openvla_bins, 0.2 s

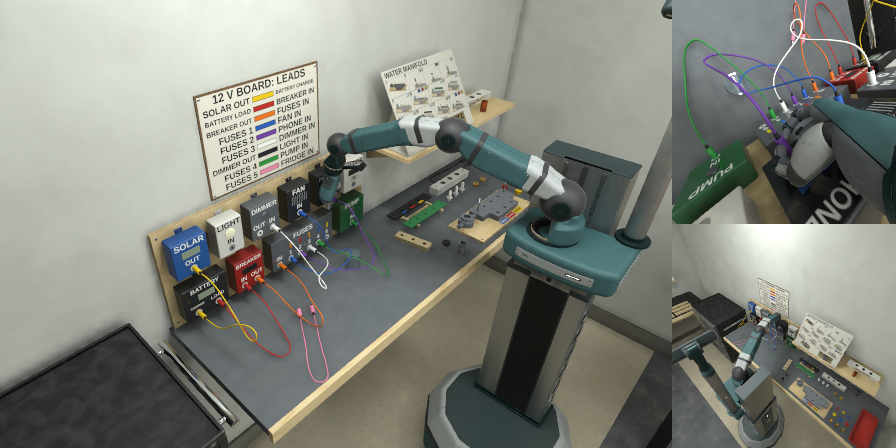R -12 -83 1678, 11 29 95, -50 84 -20, 1, tips 19 35 106, 22 57 107, 6 45 62. Base. Camera 1951, 0 -82 -57

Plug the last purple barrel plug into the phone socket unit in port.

128 128 128 128 128 128 0 128 128 128 128 128 128 128 128 128 128 128 128
